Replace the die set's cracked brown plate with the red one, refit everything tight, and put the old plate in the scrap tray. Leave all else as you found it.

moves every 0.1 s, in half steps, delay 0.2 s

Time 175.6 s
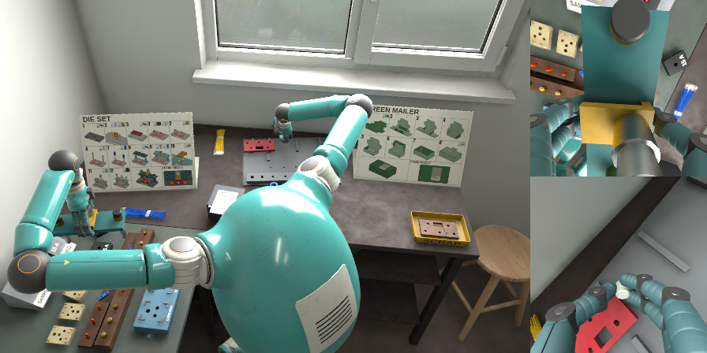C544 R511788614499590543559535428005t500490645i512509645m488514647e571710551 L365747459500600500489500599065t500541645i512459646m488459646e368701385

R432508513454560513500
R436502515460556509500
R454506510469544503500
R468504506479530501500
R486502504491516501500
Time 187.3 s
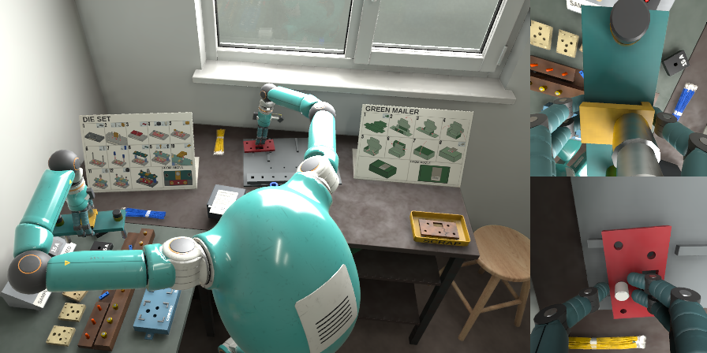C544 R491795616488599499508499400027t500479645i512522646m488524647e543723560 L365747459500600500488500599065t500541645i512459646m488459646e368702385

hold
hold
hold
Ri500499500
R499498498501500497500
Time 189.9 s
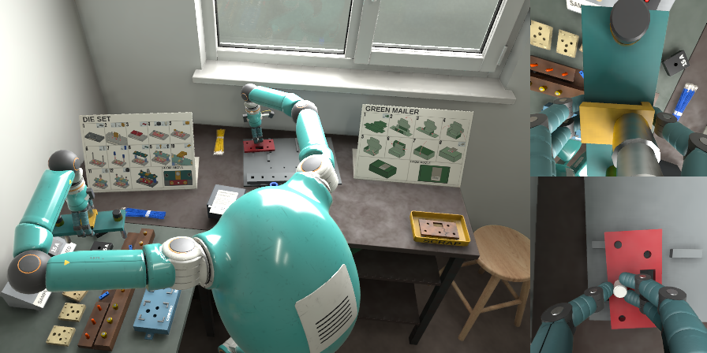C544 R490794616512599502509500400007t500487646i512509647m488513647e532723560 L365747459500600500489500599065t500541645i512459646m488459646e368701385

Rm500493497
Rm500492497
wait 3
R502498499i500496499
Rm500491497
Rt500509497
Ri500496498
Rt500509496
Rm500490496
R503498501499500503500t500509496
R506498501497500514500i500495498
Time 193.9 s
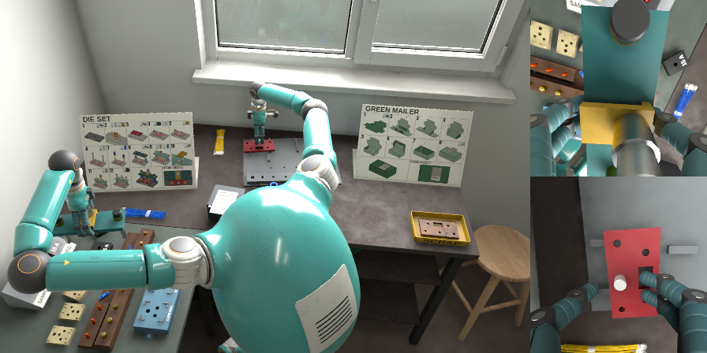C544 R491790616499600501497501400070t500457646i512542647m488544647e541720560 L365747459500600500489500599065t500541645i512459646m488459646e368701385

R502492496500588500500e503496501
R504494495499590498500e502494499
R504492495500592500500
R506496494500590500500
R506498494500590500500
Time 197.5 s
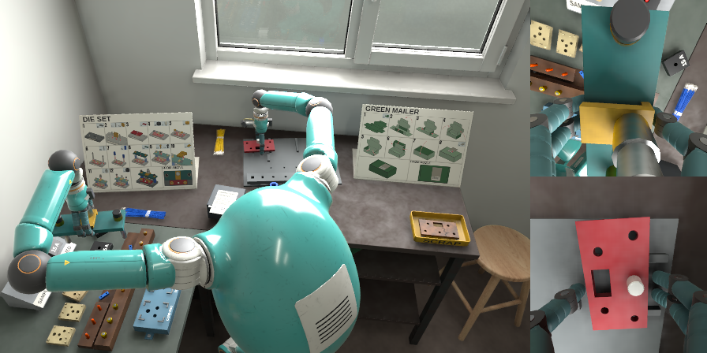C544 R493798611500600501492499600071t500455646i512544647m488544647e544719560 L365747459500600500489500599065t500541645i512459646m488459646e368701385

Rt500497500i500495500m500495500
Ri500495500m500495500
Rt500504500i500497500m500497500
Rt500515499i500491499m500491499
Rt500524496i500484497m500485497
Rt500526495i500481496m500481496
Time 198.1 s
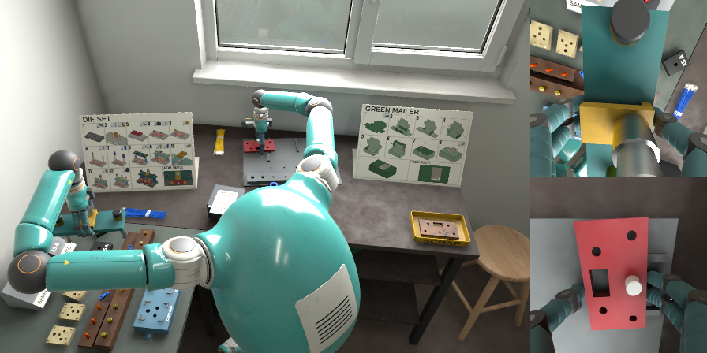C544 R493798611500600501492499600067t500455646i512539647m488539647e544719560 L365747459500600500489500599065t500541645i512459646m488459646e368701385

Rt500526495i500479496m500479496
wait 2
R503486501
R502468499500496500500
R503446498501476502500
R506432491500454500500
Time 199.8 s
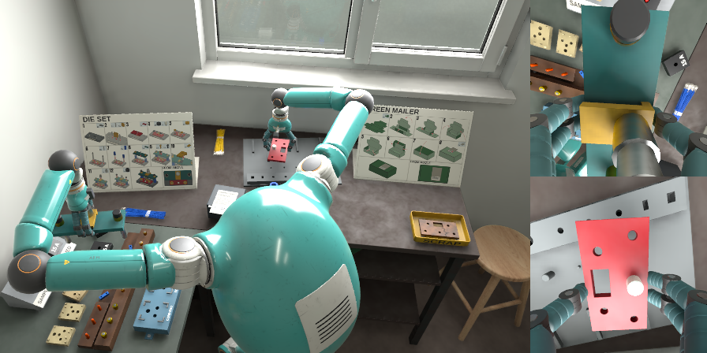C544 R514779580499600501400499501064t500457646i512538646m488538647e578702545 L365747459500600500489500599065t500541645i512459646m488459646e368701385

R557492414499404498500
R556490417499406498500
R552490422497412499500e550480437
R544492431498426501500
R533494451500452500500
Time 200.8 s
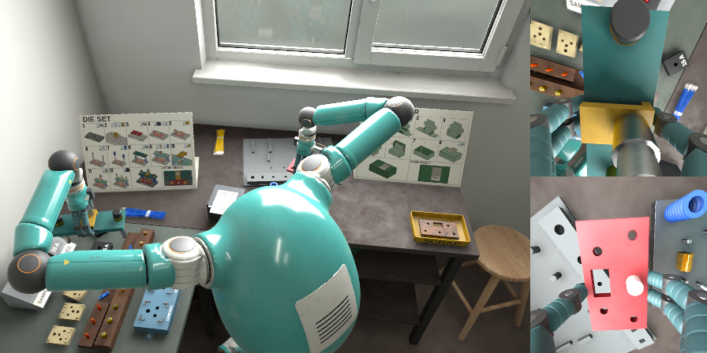C544 R534777549500600500454500411064t500457646i512538646m488538647e598693521 L365747459500600500489500599065t500541645i512459646m488459646e368701385

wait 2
R498500501500498500500 B499500499
R492500505 B498499496
R485498507500498500500 B497499493
R479498509500496500500 B496499491
R472498511500496500500 B494499489
R466498513500496500500 B493498487
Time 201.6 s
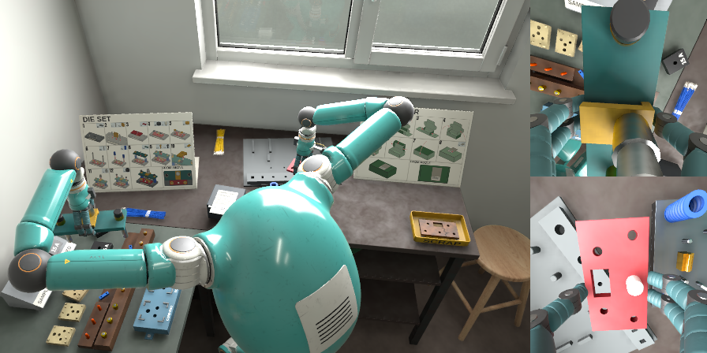C544 R534777550500600500454500411064t500457646i512538646m488538647e599694522 L366747460500600500490500599065t500541645i512459646m488459646e368701386

R463498513501494502500 B492498486
R461500515501492502500 B492498485
R460500516500494500500 B492498483
R459498515500494500500 B492498483
R458498517500492500500 B491498483
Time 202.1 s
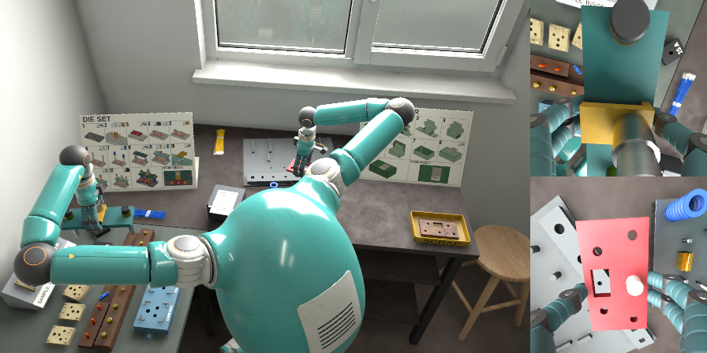C544 R533777549500600500454500411064t500457646i512538646m488538647e601697525 L372747465500600500495500600065t500541645i512459646m488459646e369701391

R459498516500492500500 B491498484
R463498514501494502500 B492498485
R464498513501496502500 B493498486
R469500513500496500500 B494498488
R475500511500496500500 B495499490
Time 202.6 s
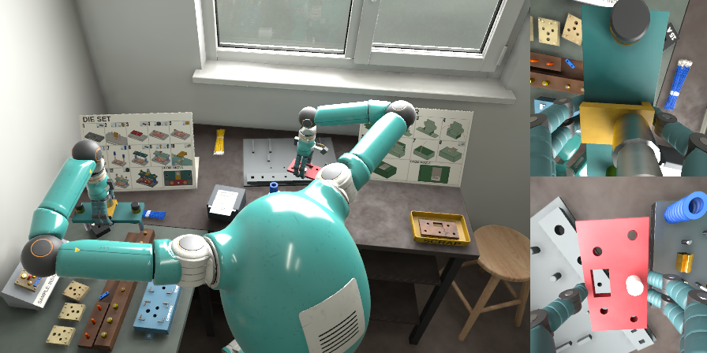C544 R534777549499600500454500411064t500457646i512538646m488538647e603700525 L378747470500600500501500600065t500541645i512459646m488459646e371701397

R482498507 B496499492
R488498505500498500500 B498499494
hold
R496500501 B499500499
R493498501500498500500 B498500498
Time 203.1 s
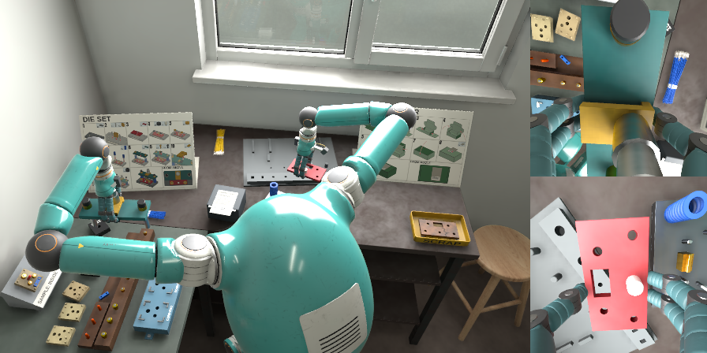C544 R534777550500600500454500411064t500457646i512538646m488538647e603702526 L381747472500600500504500600065t500541645i512459646m488459646e372701399

R487496504 B497500495
R483498508500496500500 B496499492
R475500511500496500500 B495498489
R470500511500496500500 B494498487
R466498513501494501500 B493498486
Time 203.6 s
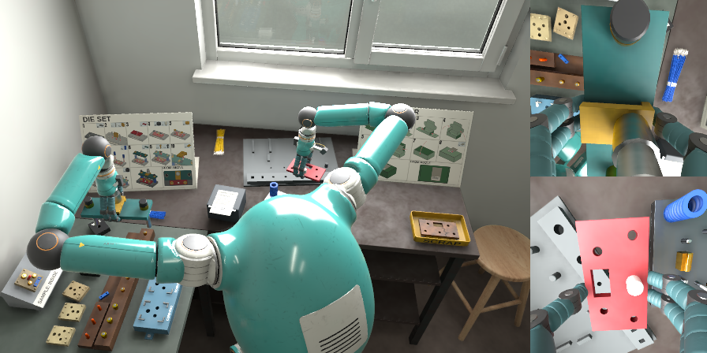C544 R534777550500600499454499411064t500457646i512538646m488538647e603703526 L383747474500600500506500600065t500541645i512459646m488459646e373701401

R460498513501494501500 B492498485
R459498515500494500500 B491498484
R458498517500494500500e462506527 B491498483
R458498517500492500500e461502526 B492498483
R458498515500492500500 B492498483
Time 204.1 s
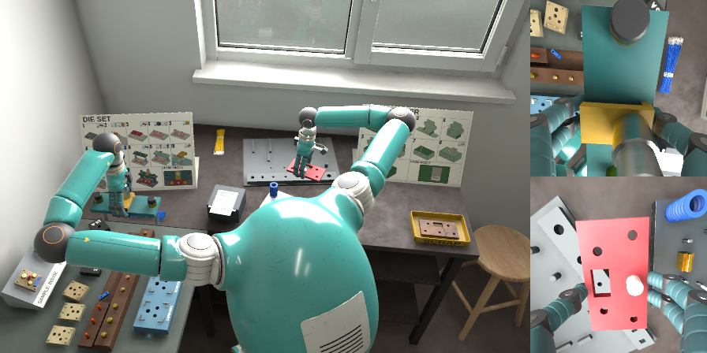C544 R534777550500600500454499411064t500457646i512538646m488538647e603706525 L390747478500600500512500599065t500541645i512459646m488459646e375701406

R461498516500494500500 B492498484
R464498513501496501500 B492498485
R469498510501496501500 B493498487
R474498509500496500500 B495499489
R479500509500496500500 B496499492
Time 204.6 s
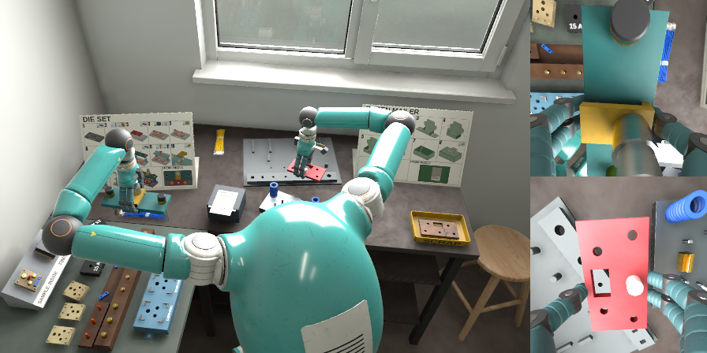C544 R534777549499600500453500412064t500457646i512538646m488538647e604708522 L397747482500600500518500598065t500541645i512459646m488459646e378701411

R485500506 B497499494
R492498504500498500500
B499500498
R493498502 B499500498
R487498503500498500500 B498500496
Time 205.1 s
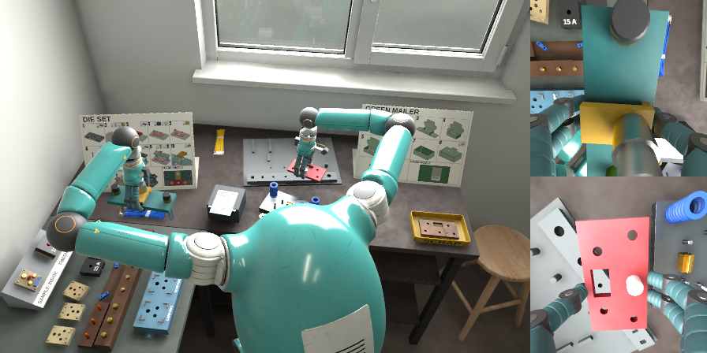C544 R534777550499600500454499411064t500457646i512538646m488538647e603709521 L399747483500600500520500598065t500541645i512459646m488459646e379701412

R482498506500496500500 B496499493
R478498508500496500500 B495498490
R473498512502496501500 B494498488
R469498514503496500500 B493498487
R462498513501494498500 B492498485
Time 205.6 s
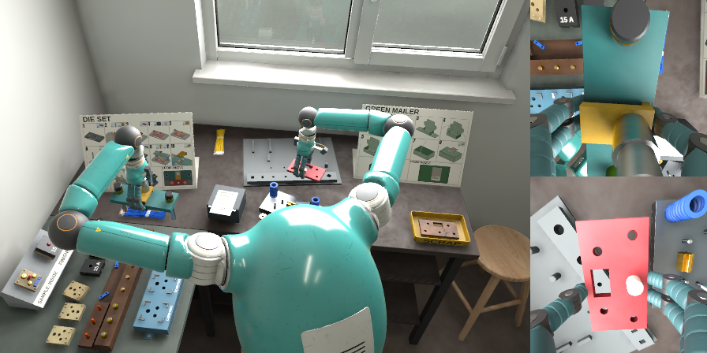C544 R534777549499600499454499411064t500457646i512538646m488538647e603710520 L402747485500600500522500597065t500541645i512459646m488459646e380701415

R459498514500492500500 B492498484
R457498515500492500500 B491498483
R457498516500494500500 B491498483
R458498515502494501500e458500515 B492498483
R460498516502494501500e459500513 B492498484
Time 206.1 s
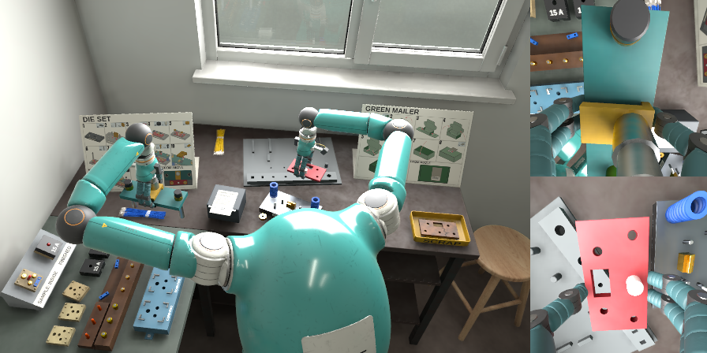C544 R534777550500600500454500411064t500457646i512538646m488538647e601712516 L409747488500600500528500596065t500541645i512459646m488459646e383701419

R463498516500494500500e461502512 B492498485
R466498512500494500500e465502511 B493498487
R470496510 B494499488
R476498509500496500500 B495499490
R482498506 B496499492
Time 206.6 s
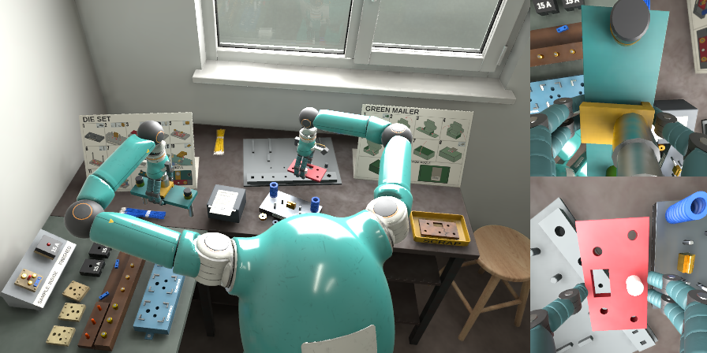C544 R534777549500600500454500411064t500457646i512538646m488538647e599713512 L417747490500600500534500594065t500541645i512459646m488459646e386701423

R490498506 B498499495
R496498502
R495498501502498501500 B499500499
R489498503 B498500497
R483498506500496500500 B496499493
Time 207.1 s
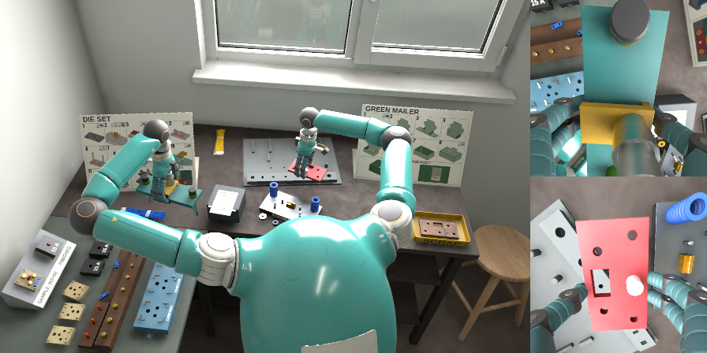C544 R535777550500600500453500412064t500457646i512538646m488538647e598713510 L419747491500600500535500594065t500541645i512459646m488459646e388701424

R476498509500496500500 B495499490
R469498510500496500500 B494498487
R464498512500494500500 B493498485
R460498515500494500500 B492498484
R460498515500494500500 B491498484
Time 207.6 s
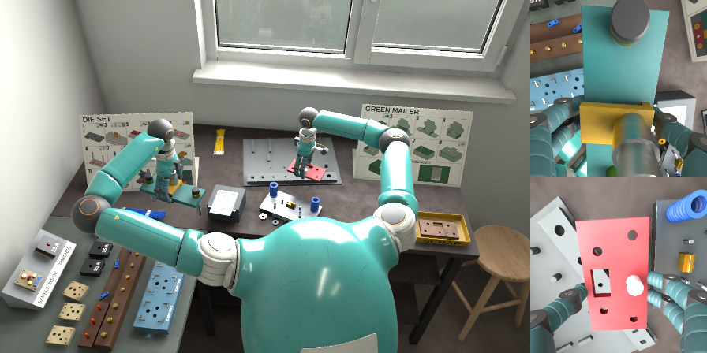C544 R534777550500600500454500411064t500457646i512538646m488538647e596714507 L423747493500600500538500592065t500541645i512459646m488459646e390701427

R459496515502494501500 B491498484
R462498514502494501500 B492498485
R465498512500494500500 B493498486
R471498511500494500500 B494498488
R476498509 B495499490
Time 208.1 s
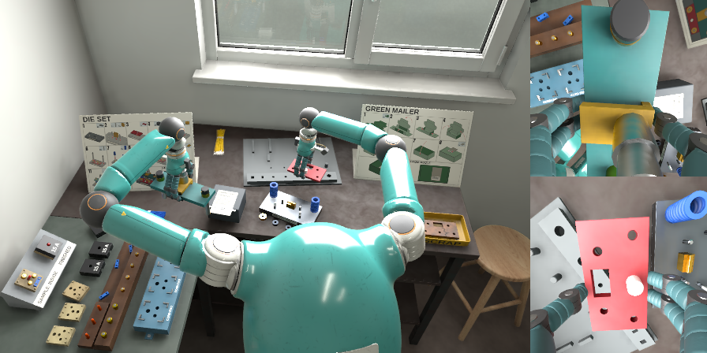C544 R534777549499600500453500412064t500457646i512538646m488538647e591716501 L431747494500600500544500590065t500541645i512459646m488459646e394701431

R484498506 B497499492
R490496502500498500500 B498500496
hold
R500498500
hold
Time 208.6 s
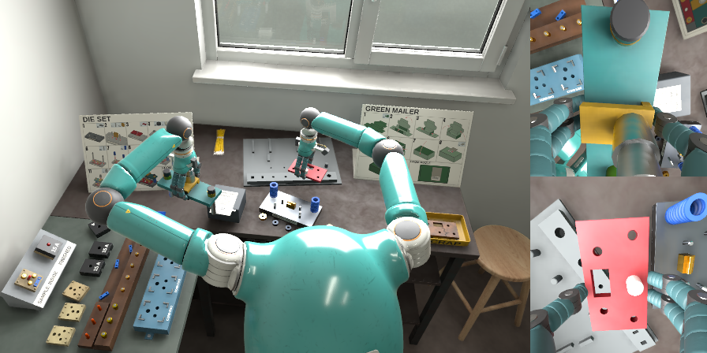C544 R535777549499600500454499411064t500457646i512538646m488538647e589716498 L435747495500600500546500589065t500541645i512459646m488459646e395701433

hold
hold
hold
R496498489
R490498478
R481498463
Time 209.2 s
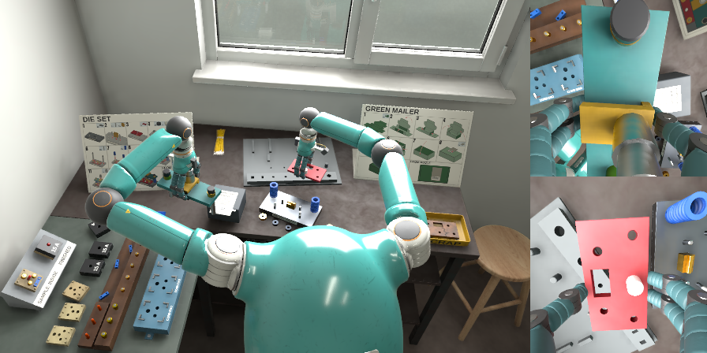C544 R534777549499600500454499411064t500457646i512538646m488538647e589716498 L435747495500600500546500589065t500541645i512459646m488459646e395701432

R474498450
R465498435498500499500
R458498425
R456500420e496494500
R456500420e491492501
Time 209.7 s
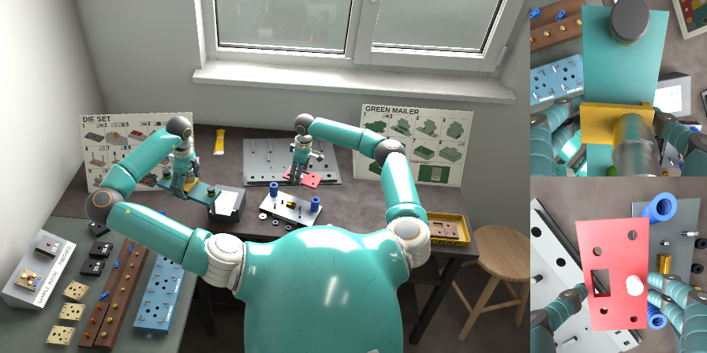C544 R527777537500600499454499411064t500457646i512538646m488538647e591716498 L435747495500600500546500589065t500541645i512459646m488459646e395701432

R463502430e487496501
R470506443498500499500
R482520462
R490532478
R494532489
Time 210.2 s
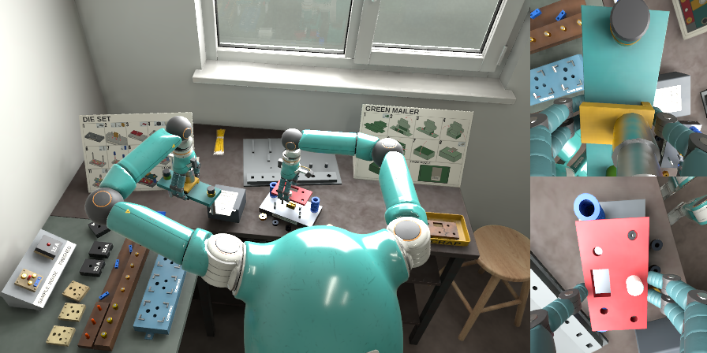C544 R517780518500600499454499411064t500457646i512538646m488538647e588716498 L435747495500600500546500589065t500541645i512459646m488459646e395701432

R500524496
R503514499
hold
hold
hold
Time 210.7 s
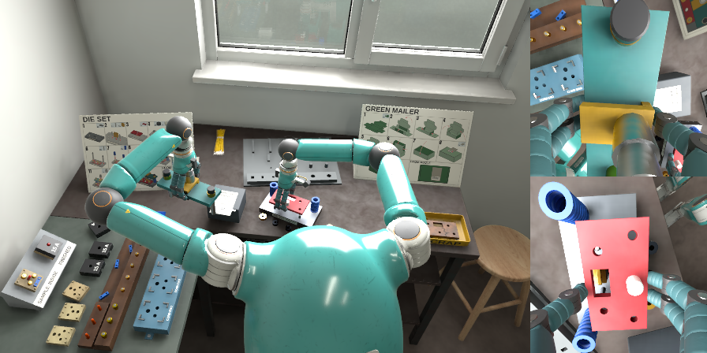C544 R516786517500600498454499411064t500457646i512538646m488538647e588720498 L435747495500600500546500589065t500541645i512459646m488459646e395701432

R504504506
R506510511
R505514509
R503512503
R502512501
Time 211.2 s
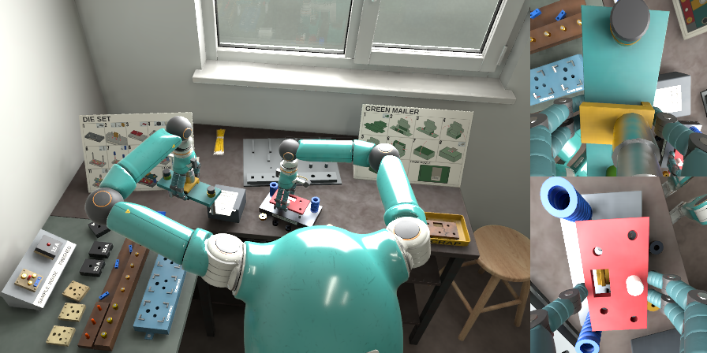C544 R517788519500600498454499411064t500457646i512538646m488538647e588721498 L435747495500600500546500589065t500541645i512459646m488459646e395701432

R500512500
hold
R501502498
hold
hold
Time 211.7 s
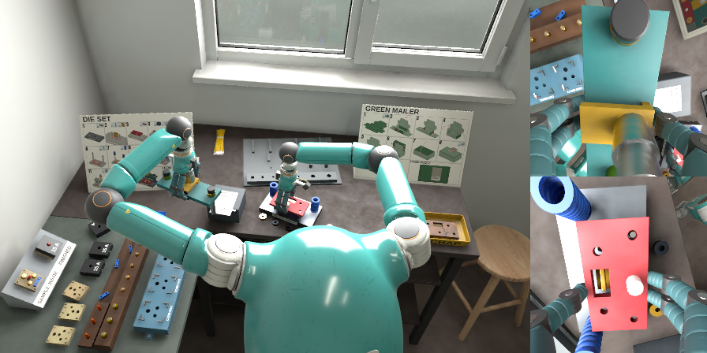C544 R517790519500600498454499411064t500457646i512538646m488538647e588722498 L435747495500600500546500589065t500541645i512459646m488459646e395701432

R501504498
R500510500
R500512500
R503512499
R503510499
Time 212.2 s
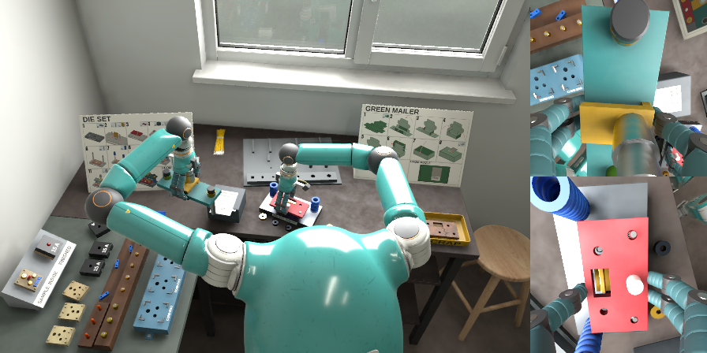C544 R517792519500600499454499411064t500457646i512538647m488538646e587723498 L435747495500600500546500589065t500541645i512459646m488459646e395701432

hold
hold
R503508497
R504508495
R505508498
R506506501
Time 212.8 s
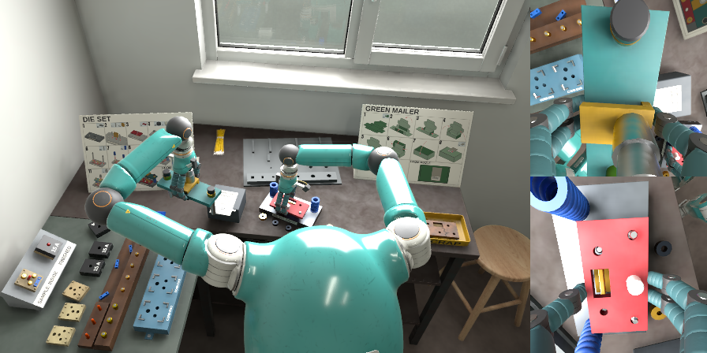C544 R517792519500600499454499411064t500457645i512538647m488538646e588724498 L435747495500600500546500589065t500541645i512459646m488459646e395701432

R504502502
R500500500
hold
hold
hold
R502504501t500520497i500484498m500484498
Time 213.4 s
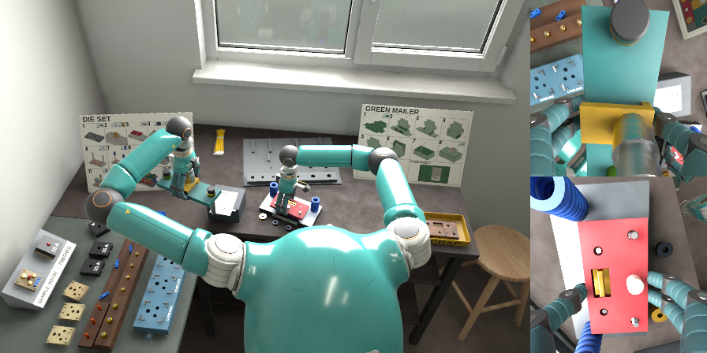C544 R517793519500600499454499411064t500457645i512538647m488538646e588724498 L435747495500600500546500589065t500541645i512459646m488459646e395701432

R502506501t500507500i500494500m500495500
R501506498t500499500i500501500m500501500
R501504498t500498500i500502500m500502500
R501502498t500497500i500503500m500503500
R501496498t500496500i500504500m500504500
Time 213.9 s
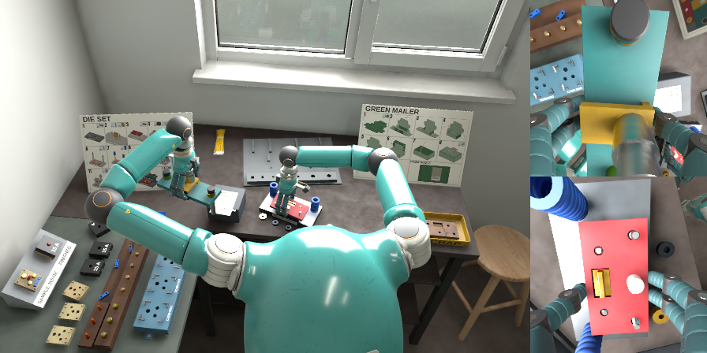C544 R517794519500600499454499411068t500455646i512541647m488541647e588725498 L435747495500600500546500589065t500541645i512459646m488459646e395701432

R501482498t500495500i500506500m500506500e499482502
R500468500500502500500t500498500
R500466500500510500500
R500470500501524498500m500501500
R503480499503552499500
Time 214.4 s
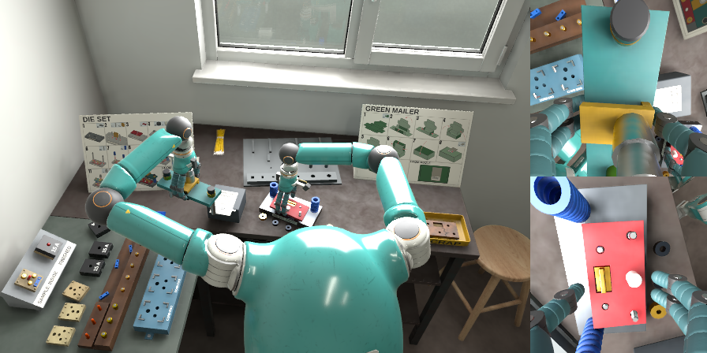C544 R517789519500600498451499413079t500451646i512547647m488547647e588721498 L435747495500600500546500589065t500541645i512459646m488459646e395701432

R503486499503578499500
R504492500503590497500
R504494502503592497500e498490499
R504496502502592496500
R506500502502592496500
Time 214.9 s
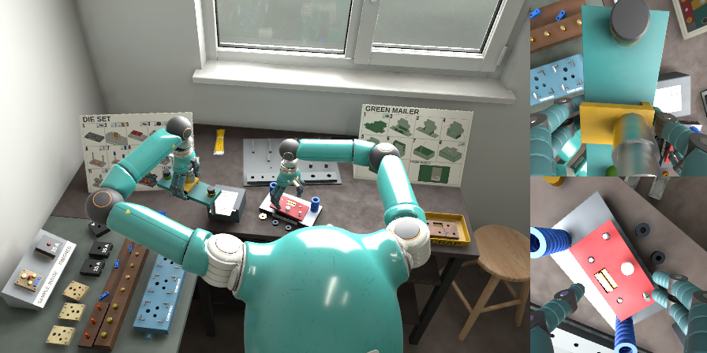C544 R518786519502600500407502462078t500452646i512547647m488547647e588719498 L435747495500600500546500589065t500541645i512459646m488459646e395701432

R506508501502592496500e496500500
R504508502501590498500e496498500
R502510501501576498500
R503514499499558497500
R503516499499532497500
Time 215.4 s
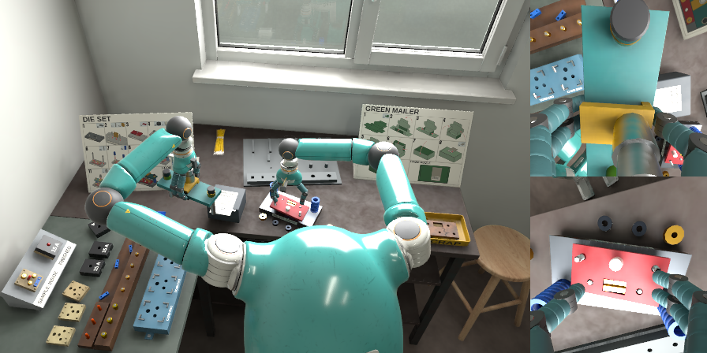C544 R518788520504600498411505546078t500452646i512547647m488547647e587719498 L435747495500600500546500589065t500541645i512459646m488459646e395701432

R500516500500512500500
R503522499
R503524499
R503524499
R503524499
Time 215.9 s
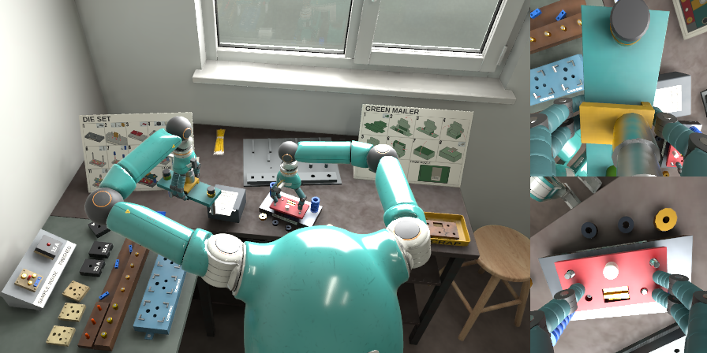C544 R518792520503600497416504554078t500452646i512547647m488547646e586722498 L435747495500600500546500589065t500541645i512459646m488459646e395701432

R503524499
R505526498
R505526498i500501500m500502501
Ri500502500
Rm500503501
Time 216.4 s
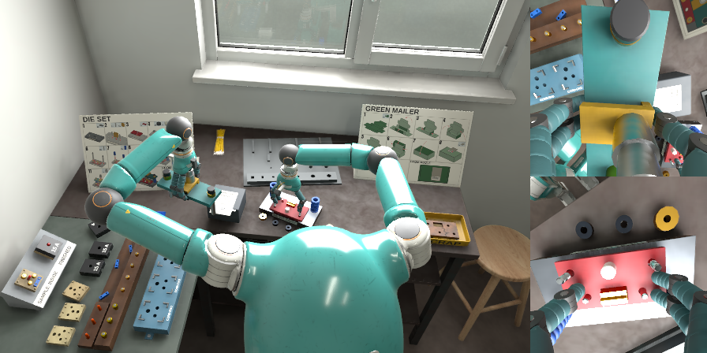C544 R518793520501600499416502555077t500452646i512546646m488545646e587723498 L435747495500600500546500589065t500541645i512459646m488459646e395701432

hold
R505520498t500504500i500495501m500496501
R505506498t500512500i500487501m500487501
R504488495494498493500t500512500i500487501
R497466488495496496500t500511500i500488501m500488501
R484448476500494500500t500512500i500488500m500501500e488466502
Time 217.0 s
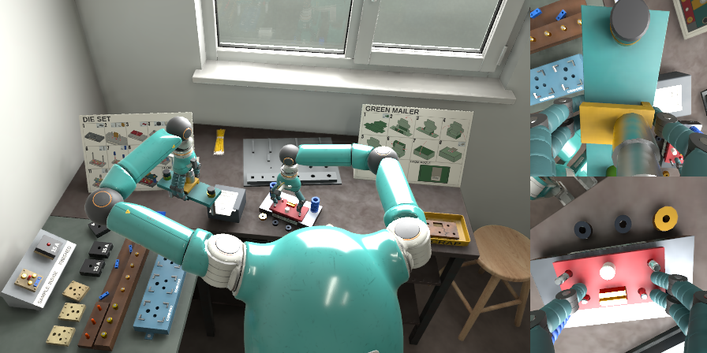C544 R518793520502600498416502554064t500459646i512540646m488541646e587723498 L434748495500600500546500589065t500541645i512459646m488459646e395701432

R467460455502492501500t500512500i500489500
R454484441501492503500t500503499i500497499m500495499
R455514443501492503500t500509497i500493498m500484498
R467536460503494503500t500503500i500497500m500493500
R483544478501496503500t500503501m500495501
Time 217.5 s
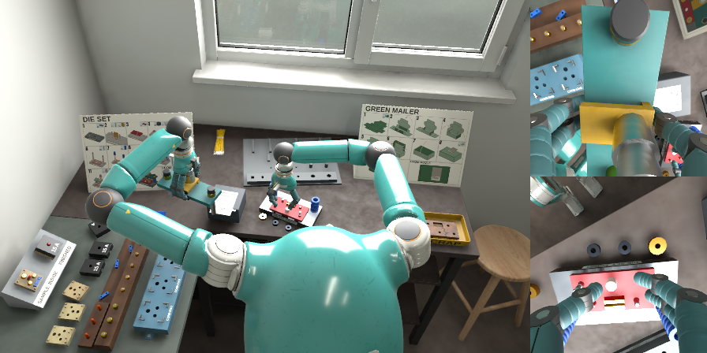C544 R509787509501600499413502549038t500474645i512525646m488532646e582719498 L434747495500600500546500589065t500541645i512459646m488459646e395701432

R493538491501496503500m500497501
R499522497m500495500
R501508498t500503499i500498499m500498499
Rt500499500i500500501m500497500
Rt500499500i500501500
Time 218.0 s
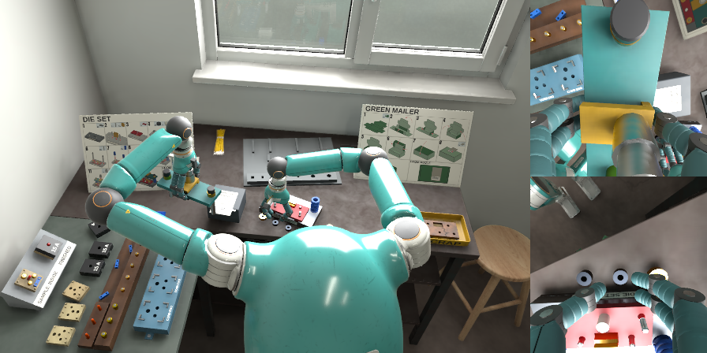C544 R507795506500600500412500547029t500478645i512522646m488525646e580724498 L435747495500600500546500589065t500541645i512459646m488459646e395701432

Ri500501500
R501508498
R500518500
R500524500
R501526498
R501524498
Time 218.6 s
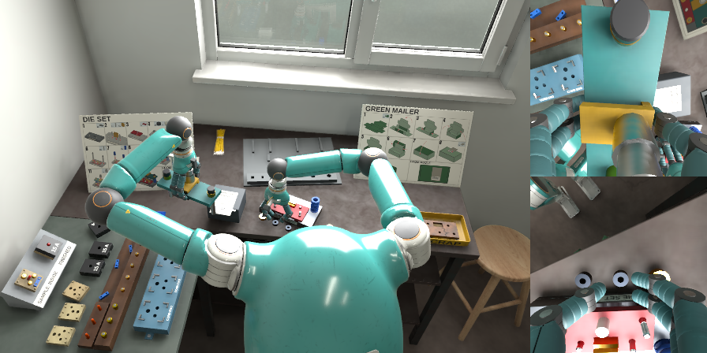C544 R507797506500600500412500547029t500476645i512523646m488523647e580726498 L435747495500600500546500589065t500541645i512459646m488459646e395701432

R500518500
R500510500
hold
hold
Rt500504500i500496500m500496500
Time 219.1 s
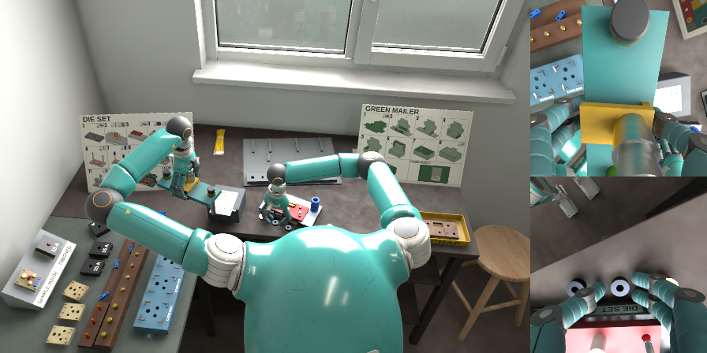C544 R506802506500600500412500547029t500476645i512523646m488523647e579728498 L435747495500600500546500589065t500541645i512459646m488459646e395701432

Rt500505500m500495500
Ri500496500m500495500
Rt500505500i500496500m500495500
Ri500496500m500496500
Rt500503499i500498499m500498499
Rt500506498i500495499m500495499
